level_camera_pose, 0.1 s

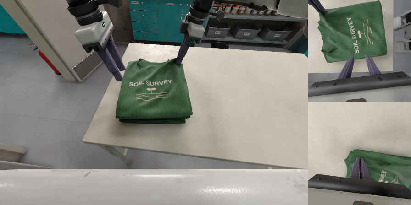R 119 323 474, -18 98 0, 0 0 -100, 4. L -125 273 329, 19 98 -2, 0 -2 -100, 45. Base. Head 0 55. Camera 1224, 0 82 58, 100 0 0
R530581369482598500500500400004 L469568332519598498500498400045 B500500500 E500500

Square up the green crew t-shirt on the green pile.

R530581369482598500500500400005 L469568341519598500500500400045
